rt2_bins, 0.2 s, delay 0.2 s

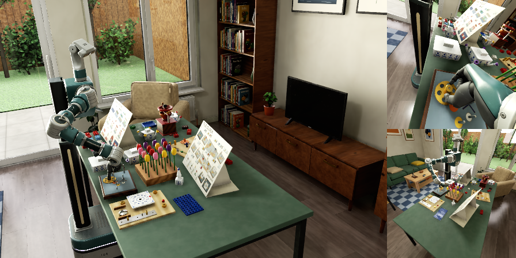R 89 -429 817, -27 13 -95, 32 95 4, 16, tips 15 25 124, 15 69 126, 6 43 73, -10 40 66, -22 40 58. Base. Camera -90 -2203 1787, 34 86 -38, 92 -38 -4

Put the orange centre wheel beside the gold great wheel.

0 129 129 153 128 128 127 213 128 128 128 128 128 128 128 128 128 128 128 128 128 127 129 128 128 128
